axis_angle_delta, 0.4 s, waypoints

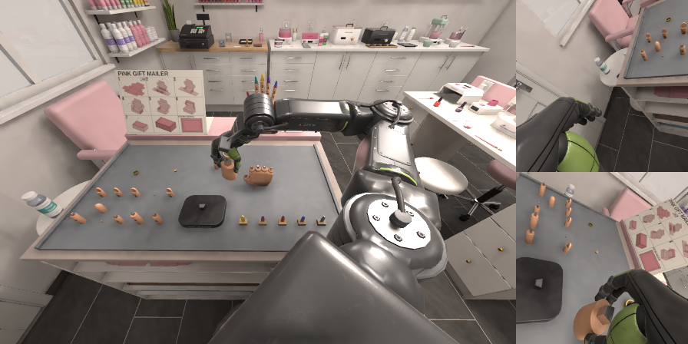R 427 -261 169, -1 0 -100, 97 25 -1, 42, tips 15 17 124, 24 74 125, 6 73 125, -10 43 56, -22 42 51. L 388 376 215, 0 0 -100, -100 0 0, 96, tips 15 12 123, 21 -106 124, 4 -106 125, -13 -107 122, -28 -104 102. Base. Head -44 46. Camera 79 -56 545, 50 -48 -72, -69 -72 0

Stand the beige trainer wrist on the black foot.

right position: 0.6 6.8 -0.5; rotation: 0.02 0.01 1.00 18.1; gripper: 2.6; thumb: 0.1 2.6 -0.6; index: -0.2 -1.4 -0.3; middle: 0.0 -1.2 -0.4; ring: 0.0 0.0 0.0; little: 0.1 0.0 0.1
left position: 0.0 0.0 0.0
base: 0.0 0.0 0.0
